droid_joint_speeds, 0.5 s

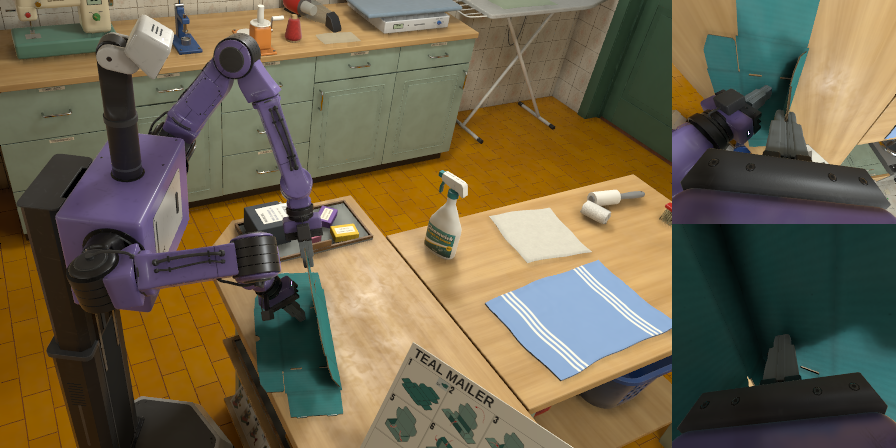R joints 102 -11 46 103 -116 -67 55, 431 82 866, 61 14 -78, -76 -17 -62, 0. L joints 152 8 11 129 25 -12 -93, 437 142 1003, 24 -29 -93, 96 22 18, 3. Torso joints 823. Base. Camera 495 -1104 2111, 0 79 -62, 99 7 9

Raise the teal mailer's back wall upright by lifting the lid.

[0.00, 0.00, 0.00, 0.01, 0.00, 0.00, 0.00, 1.00, -0.37, -0.10, -0.15, -0.83, 0.25, -1.10, 0.47, 1.00, -0.001, 0.000, 0.000, 0.000]
